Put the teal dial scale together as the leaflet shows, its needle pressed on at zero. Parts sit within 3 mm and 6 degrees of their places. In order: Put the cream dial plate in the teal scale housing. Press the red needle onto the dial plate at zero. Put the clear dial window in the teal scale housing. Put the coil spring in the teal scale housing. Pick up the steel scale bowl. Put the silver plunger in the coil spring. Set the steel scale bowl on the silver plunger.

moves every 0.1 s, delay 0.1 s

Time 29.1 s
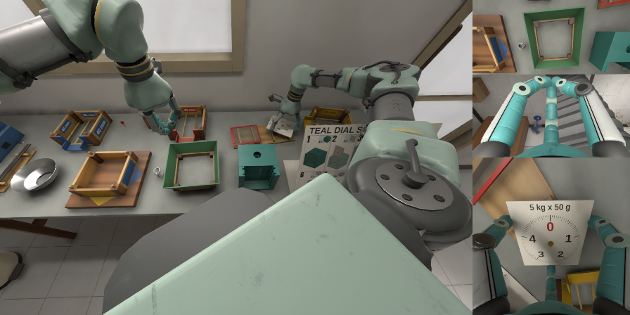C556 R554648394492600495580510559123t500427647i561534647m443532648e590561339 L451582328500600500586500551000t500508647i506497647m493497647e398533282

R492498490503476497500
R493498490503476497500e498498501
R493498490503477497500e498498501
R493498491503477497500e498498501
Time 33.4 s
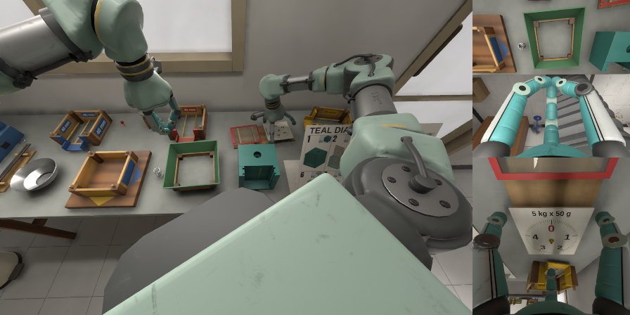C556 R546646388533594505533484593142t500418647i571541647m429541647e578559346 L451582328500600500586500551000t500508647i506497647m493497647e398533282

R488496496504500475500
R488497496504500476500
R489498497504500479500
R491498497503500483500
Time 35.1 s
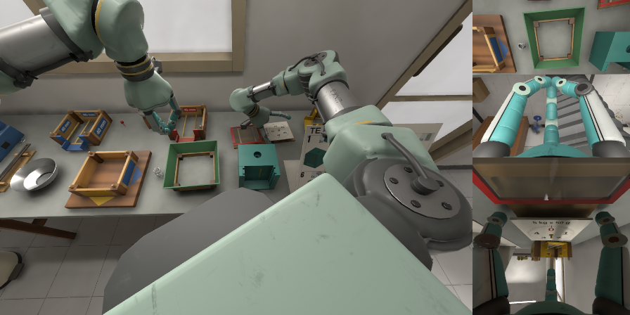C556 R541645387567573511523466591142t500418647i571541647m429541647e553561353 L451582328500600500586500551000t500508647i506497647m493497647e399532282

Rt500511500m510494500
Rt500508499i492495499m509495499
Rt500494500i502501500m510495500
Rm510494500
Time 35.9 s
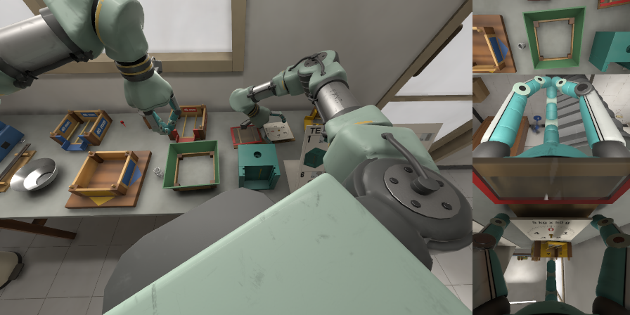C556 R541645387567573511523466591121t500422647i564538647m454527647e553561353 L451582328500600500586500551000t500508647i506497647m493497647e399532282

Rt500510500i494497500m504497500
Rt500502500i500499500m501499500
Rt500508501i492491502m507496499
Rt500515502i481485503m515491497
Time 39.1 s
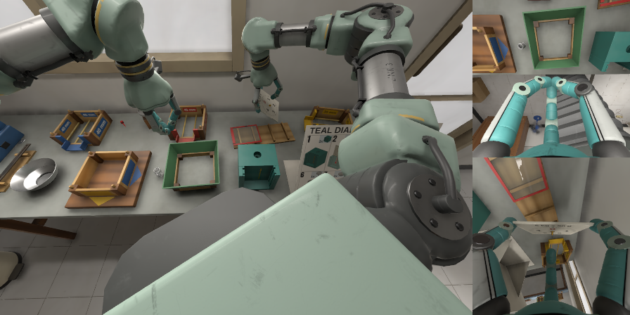C556 R529606394527595513560473576090t500433646i559540646m482510642e572538348 L451582328500600500586500551000t500508647i506497647m493497647e398532282

R491469507507511522500
R491470506508511522500
R490472506507511522500 Li496502497
R490473505508511522500
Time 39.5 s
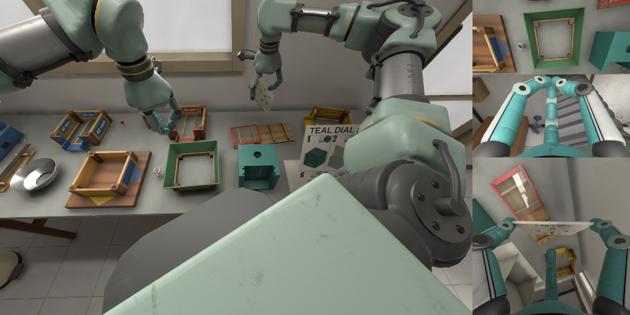C556 R525597397505598518573485566090t500433646i559539646m482510642e580536345 L451582328500600500586500551000t500508647i506497647m493497647e398533282

R489473504508511522500
R489474504509511522500
R488474503509512521500
R487475503509512521500
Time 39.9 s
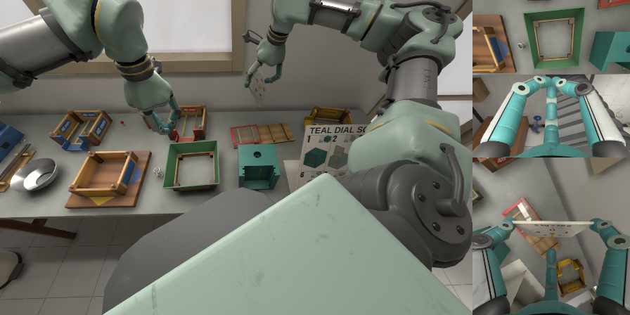C556 R521589399484595527583498556090t500433646i559539646m482510642e587537341 L451582328500600500586500551000t500508647i507497646m494497647e398533282

R486475502508512521500 Li495503498
R486475501508512521500
R486476501508512521500 Lt500497498
R486477500509512521500
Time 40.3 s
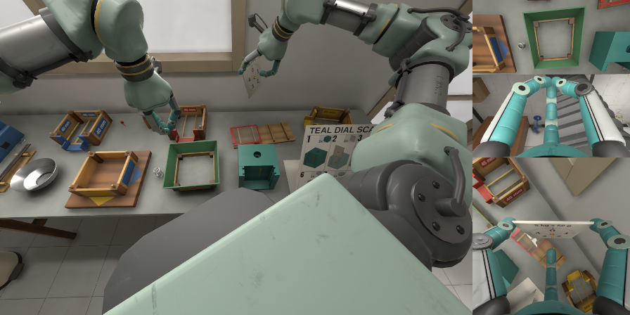C556 R516581401467586539589514545090t500433646i559539646m482510642e593539337 L451582328500600500586500551000t500508647i507497647m494497647e398533282

R486478500508511519500
R488481500507510517500
R490484499505507514500
R493488499504505510500
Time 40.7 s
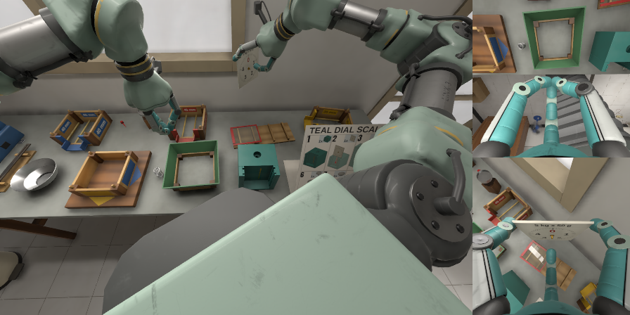C556 R512574402456574551589529535090t500433646i559539646m482510642e597541335 L451582328500600500586500551000t500509646i507497647m494497647e398533282

R496492499502503506500
hold
hold
hold
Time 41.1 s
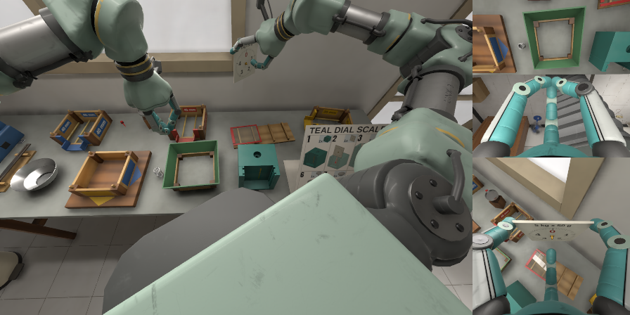C556 R510571402452568555588536532090t500433646i559539646m482510642e598541334 L451582328500600500586500551000t500509646i507497647m494497647e398533282

hold
hold
B499502499
B498507495
R499498497 B496514490
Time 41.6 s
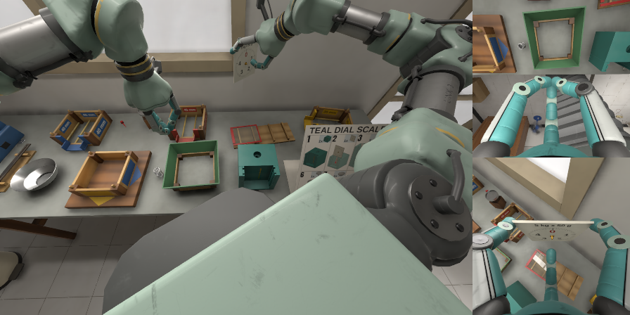C556 R510572402452568555588536532090t500433646i559539646m482510642e598542334 L451582328500600500586500551000t500509646i507497647m494497647e398533282

R498497496501500500500 B493522484
B490530478
B488538473
B487545468
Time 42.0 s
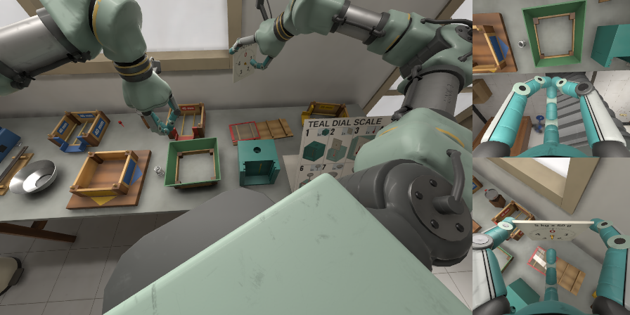C557 R509572401452568555588536532090t500433646i559539646m482510642e598541333 L450582327500600499586500551000t500509646i507497647m494497647e397532280

Lt500496498 B485551463
B483556459
B482560456
B481565453
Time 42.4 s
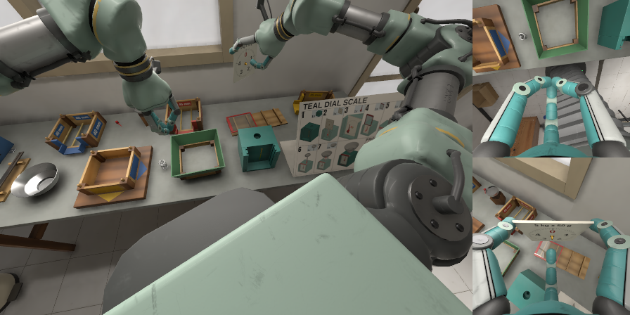C556 R510572402452568555588536532090t500433646i559539646m482510642e598542333 L450582327500600500586500551000t500509646i507497647m494497647e397533281

B481569450
B480571448
B479573448
B479574447
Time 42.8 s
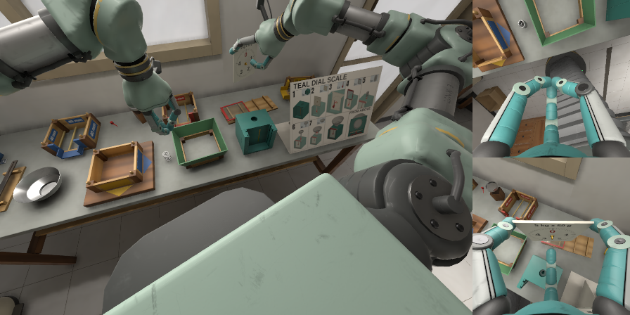C556 R510571402452568555588536532090t500433646i559539646m482510642e598542334 L450582328500600500586500551000t500509646i507497647m494497647e397533282

B479574447
B480572447
B480570449
B481568451
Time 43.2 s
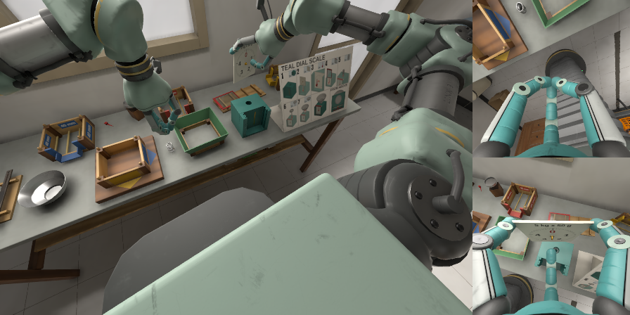C556 R510571402452568555588536532090t500433646i559539646m482510642e598542334 L451582328500600500586500551000t500509646i507497647m494497647e398533282

B481564454
B482560457
B484555460
B486549464
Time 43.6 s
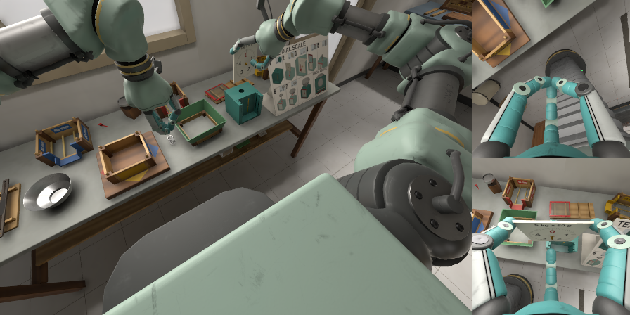C556 R510572403452568555588536532090t500433646i559539646m482510642e599542334 L451582328500600500586500551000t500509646i507497647m494497647e399533282

B487542469
B489535474
B491528479
B494521485
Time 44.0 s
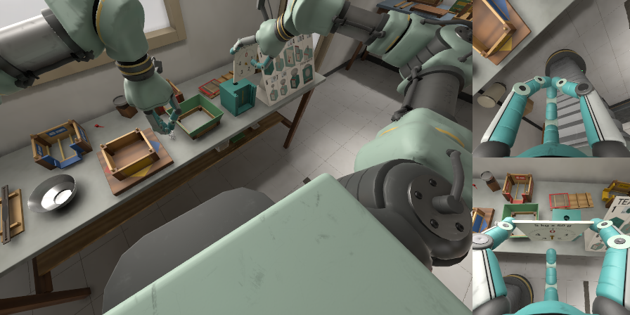C556 R510572403452568555588536532090t500433646i559539646m482510642e599542335 L451582328500600500586500551000t500509646i507497647m494497647e399533283

B496513491
hold
hold
hold
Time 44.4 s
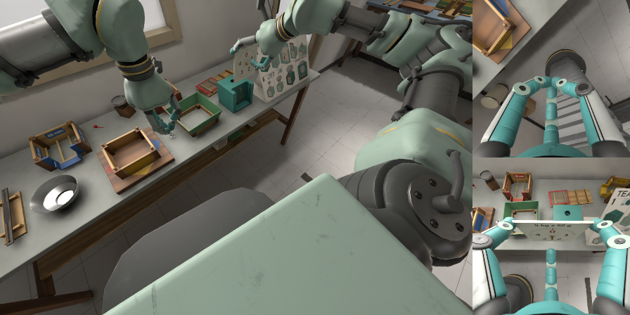C556 R510571403452568555588536532090t500433646i559539646m482510642e599542335 L451582328500600500586500551000t500509646i507497647m494497647e399533283

hold
hold
hold
hold
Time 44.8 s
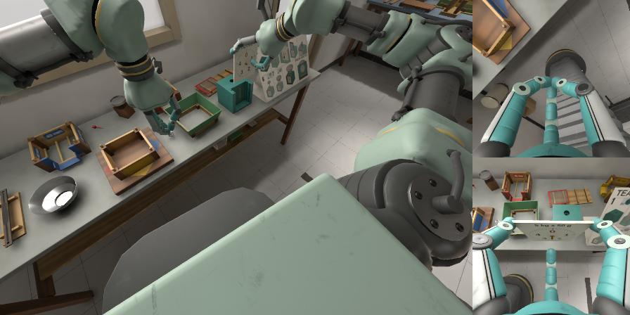C556 R510572402452568555588536532090t500433646i559539646m482510642e598542333 L451582328500600500586500551000t500509646i507497647m494497647e398533281

R499498498
hold
hold
hold
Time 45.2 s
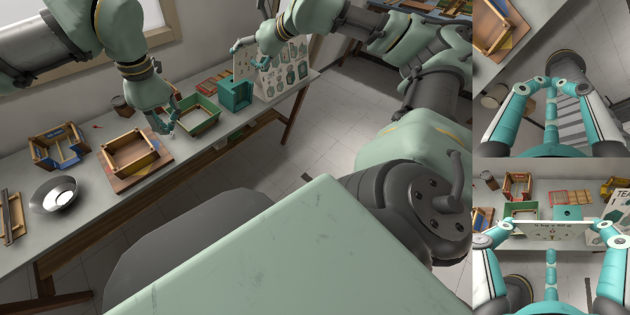C556 R510572402452568555588536532090t500433646i559539646m482510642e599542334 L451582328500600500586500551000t500509646i507497647m494497647e398533282

hold
hold
hold
hold
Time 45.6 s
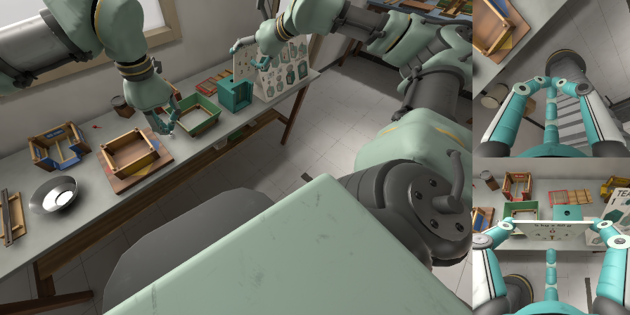C556 R510572402452568555588536532090t500433646i559539646m482510642e599542334 L451582328500600500586500551000t500509646i507497647m494497647e398533282

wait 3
R500501503
R499506509500499500500
R499513519499498500500
R498520528499497500500
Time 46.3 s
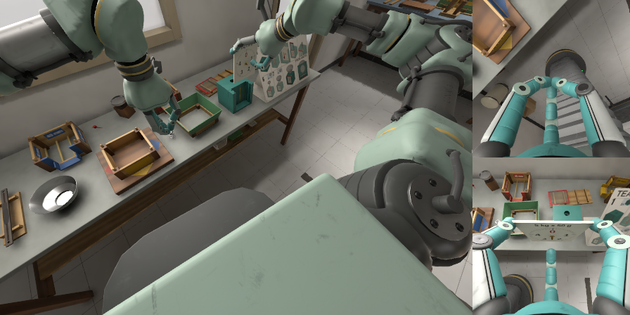C556 R510572403452568555588536532090t500433646i559539646m482510642e598542334 L451582328500600500586500551000t500509646i507497647m494497647e398533282

R497528537
R495534544
R494538547
R494539548501502500500
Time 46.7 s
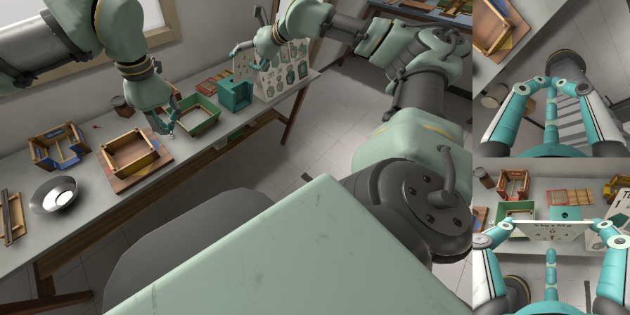C556 R509581414450569553587537534090t500433646i559539646m482510642e593544338 L451582328500600500586500551000t500509646i507497647m494497647e398533282

R495537544502503500500
R497532538
R498524529502503501500
R499517520
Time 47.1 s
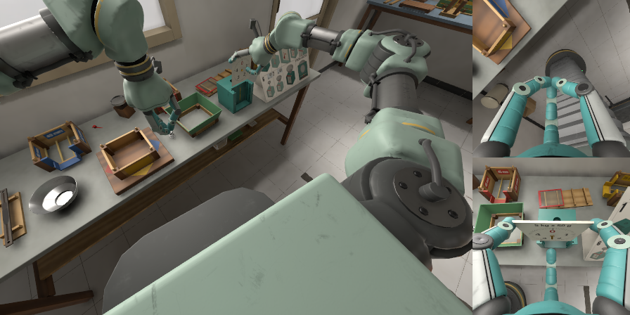C556 R507593429451569554587536533090t500433646i559539646m482510642e584549344 L451582328500600500586500551000t500509646i507497647m494497647e398532281

R500509510
hold
hold
hold
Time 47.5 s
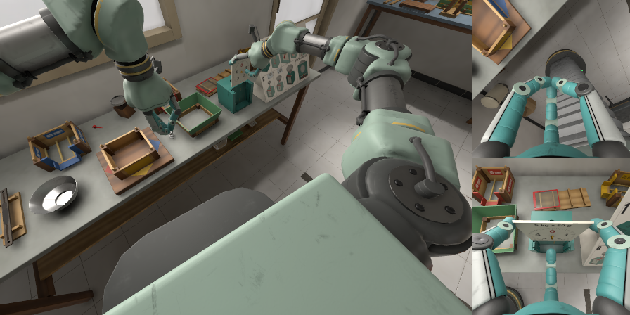C556 R507598434452568556588537531090t500433646i559539646m482510642e580552346 L451582328500600500586500551000t500509646i507497647m494497647e398532281

hold
R499498498
hold
hold
R499499498
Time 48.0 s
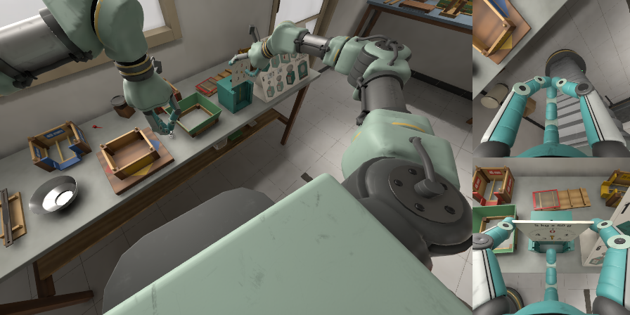C556 R507598435452568556588537531090t500433646i559539646m482510642e580552346 L451582328500600500586500551000t500509646i507497647m494497647e398532282

R498501499500500499500
R498503499
R497504499500500498500
R498505498
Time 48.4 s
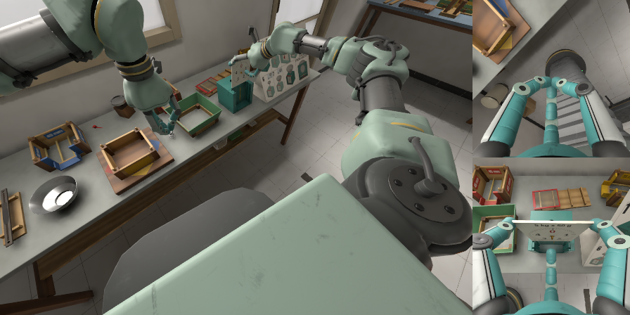C556 R507599435452568556588536531090t500433646i559539646m482510642e579552346 L451582328500600500586500551000t500509646i507497647m494497647e398532282

R498505498
R498506498500500499500
R499506498
R499506498
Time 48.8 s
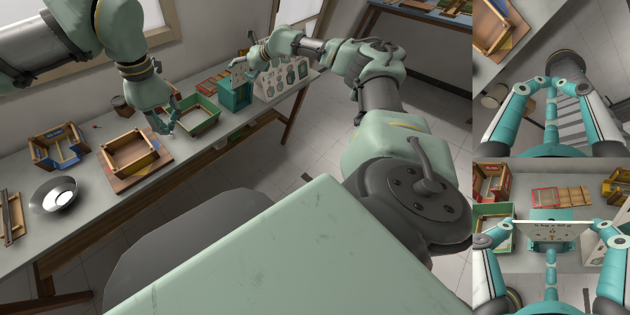C556 R507602435453569556588535531090t500433646i559539646m482510642e578553346 L451582328500600500586500551000t500509646i507497647m494497647e398533282

R500504498
hold
R499499498500500500500
hold
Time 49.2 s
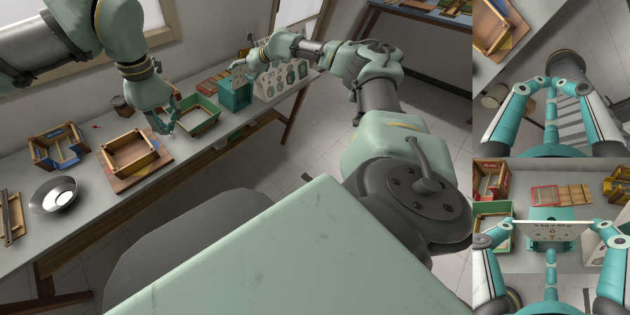C556 R506604435453569555588535531090t500433646i559539646m482510642e578554346 L451582328500600500586500551000t500509646i507497647m494497647e398532282

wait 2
R500502498
R500508498
R500519498e493507503
R500527498
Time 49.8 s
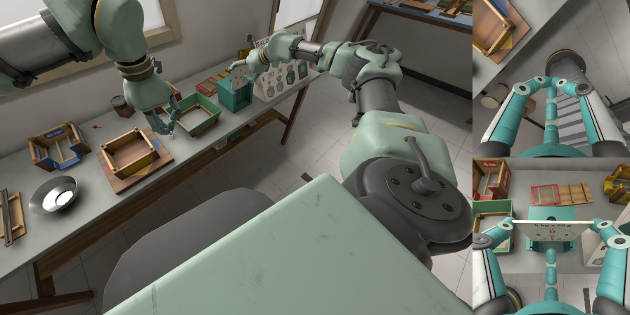C556 R506605435453569555588535531090t500433646i559539646m482510642e577554347 L451582328500600500586500551000t500509646i507497647m494497647e398532282

R500535498
R500538498
R500539498
R500537498
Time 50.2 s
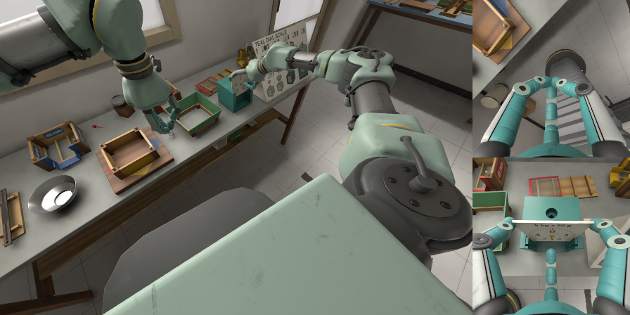C556 R507616435453569555588535531090t500433646i559539646m482510642e576557347 L451581328500600500586500551000t500509646i507497647m494497647e398532281

R500530498
R500524498t500518501i481480501
R500516498t500506501i495493501
R500509498t500499500i501500500m499500500
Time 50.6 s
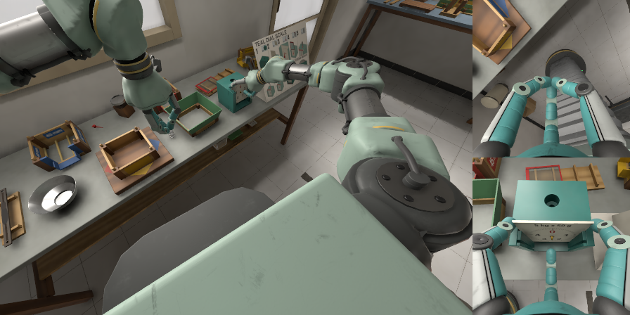C556 R507626435453569555588535531090t500433646i559540646m482510642e574563347 L451581328500600500586500551000t500509646i507497647m494497647e398532282

R500503498t500498500i502500500m498501500
R500500498t500497500i503501501m497502501
Rt500497500i504501501m496503501
Rt500493500i509502501m479512504
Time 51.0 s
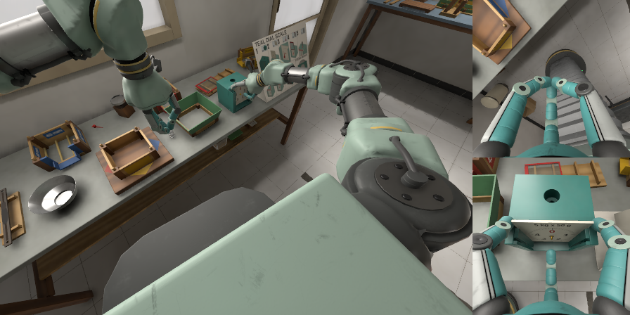C556 R507628435453569555588535531097t500429646i562541646m480511642e573564347 L451581328500600500586500551000t500509646i507497647m494497647e398532282

Rt500488500i508501500m464521504
Rt500493501i505499500m459524504
Rt500494500m470517501
Rt500498500m482510498
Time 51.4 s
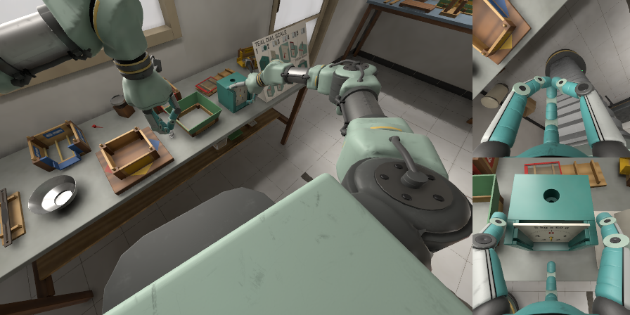C556 R507628435453569555588535531139t500418646i571542646m442534649e573564347 L451581328500600500586500551000t500509646i507497647m494497647e398532282

R499498497t500500501
Rt500502501m496502499
hold
R499498497m499501500
hold
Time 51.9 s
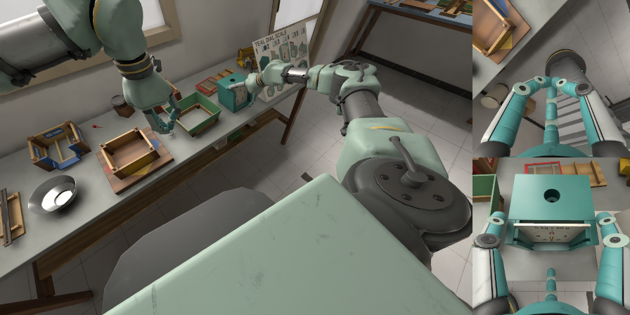C556 R507628435453569555588535531142t500418647i571541647m429541647e573564347 L451581328500600500586500551000t500509646i507497647m494497647e398532282

hold
hold
hold
hold
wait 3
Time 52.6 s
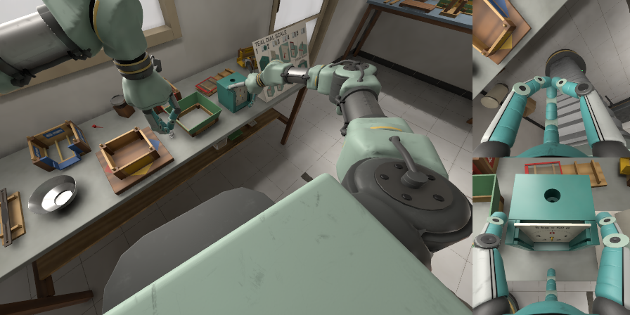C556 R506628435453569555588535531142t500418647i571541647m429541647e573564347 L451581328500600500586500551000t500509646i507497647m494497647e398532282

R500497497
R500495497
R501491496
R502484494
R504477492 Lt500495498
R505470490
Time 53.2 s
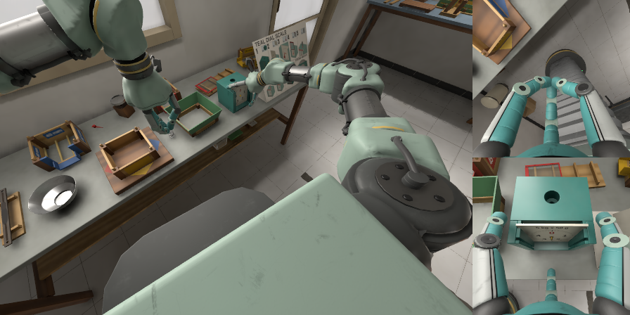C556 R507626434453569555588535531142t500418647i571541647m429541647e574563347 L451581328500600500586500551000t500509646i507497647m494497647e398532281

R506469490
R505472491
R504479493
R502486495
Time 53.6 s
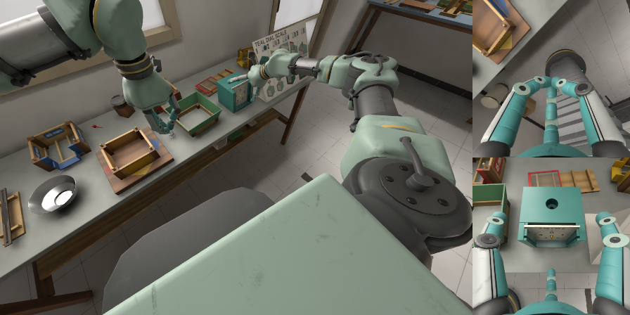C556 R509617432453569555588535531142t500418647i571541647m429541647e579559346 L451581328500600500586500551000t500508646i507497647m493497647e398532282

hold
hold
Lt500496498
hold
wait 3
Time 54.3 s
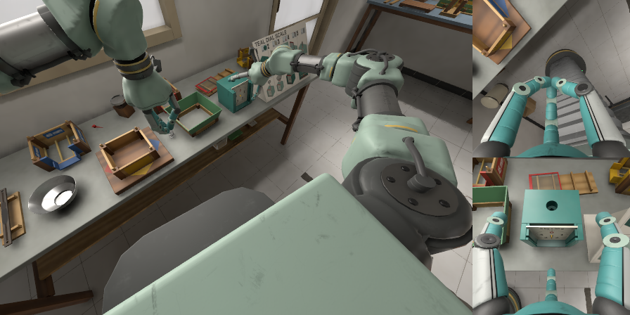C556 R509615432453569555588535531142t500418647i571541647m429541647e581558345 L451581328500600500586500551000t500508646i507497647m493497647e398532282

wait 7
R501498496500498498500t500508500i493495500m507496500
R503497495501497496500t500512500i489494500m510494500
R508496493502493493500t500511500i490494500m509494500
R511496491503491490500t500508499i491495499m509495499e503493499
R515495488504487486500t500506500i490494500m509495500
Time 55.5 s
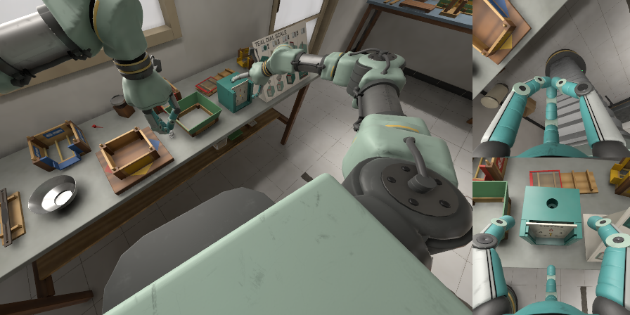C556 R511615431454571554589530535123t500430647i560535647m440535647e581557345 L451581328500600500586500551000t500508646i507497647m493497647e398532281

R517495486505485484500t500505500i490494500m509495500
R520495485505483482500t500506500i490494500m510494500
R520495484505482482500t500507500i490494500m510494500 Lm504503497
R520494484505481482500t500508500i490494500m510494500
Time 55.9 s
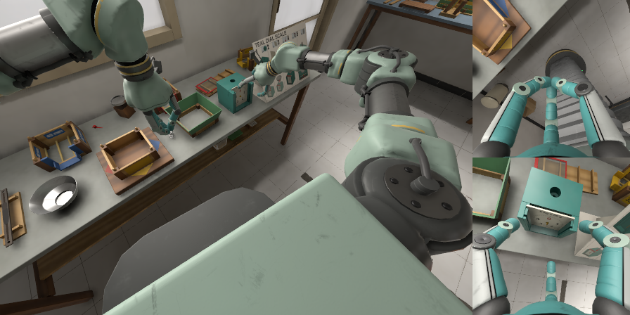C556 R516615427458575551585513551099t500438647i548528647m451528647e585555343 L451582328500600500586500551000t500508646i507497647m493497647e398532282

R521495484504481482500t500508500i490494497m510494498
R520495485504481482500t500508500i490494493m510494494
R520494485503481482500t500508499i489494488m510494490
R520495485503480482500t500508500i489494489m511494488
